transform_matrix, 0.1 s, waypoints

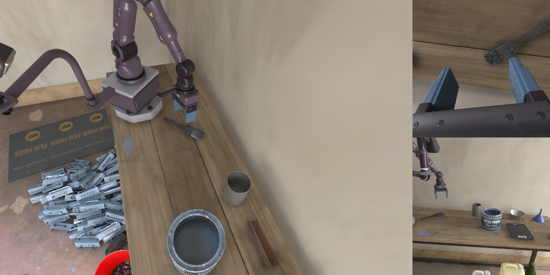R 328 -103 200, 3 -12 -99, -87 49 -8, 73. Camera 619 -608 800, -22 57 -79, 90 43 6
matrix: -0.494 -0.869 0.025 0.328 -0.865 0.488 -0.118 -0.103 0.090 -0.080 -0.993 0.200; gripper: 0.073

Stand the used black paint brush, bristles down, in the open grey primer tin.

matrix: -0.755 -0.656 0.015 0.279 -0.654 0.752 -0.080 -0.070 0.041 -0.070 -0.997 0.163; gripper: 0.052
